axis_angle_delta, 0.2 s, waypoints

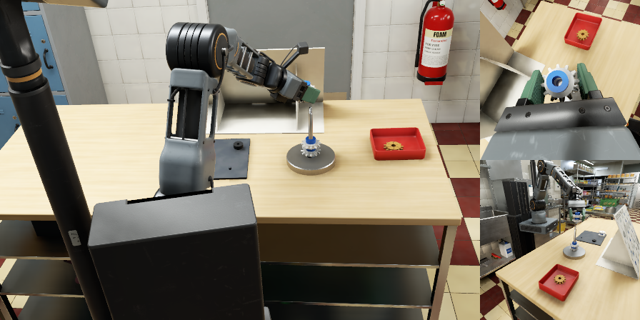R 510 -332 1065, 29 -77 -57, -94 -35 0, 55. Base. Camera -736 -67 1747, 82 -5 -57, -11 -99 -8

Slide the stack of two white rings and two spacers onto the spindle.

position: -0.5 -1.2 -0.3; rotation: -0.06 -0.16 -0.99 0.4; gripper: 4.6
base: 0.0 0.0 0.0
